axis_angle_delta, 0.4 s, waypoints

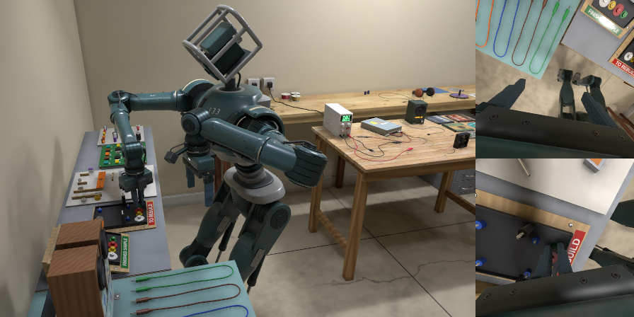R 373 -73 32, 0 0 -100, -97 -26 0, 11. L 283 289 232, 0 0 -100, 0 -100 0, 110. Base. Camera 646 1144 755, -45 -79 -41, -87 49 0

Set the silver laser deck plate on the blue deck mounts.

right position: 0.0 0.0 -0.1; rotation: 0.50 0.86 0.00 0.5; gripper: 2.6
left position: 0.0 0.0 0.0
base: 0.0 0.0 0.0
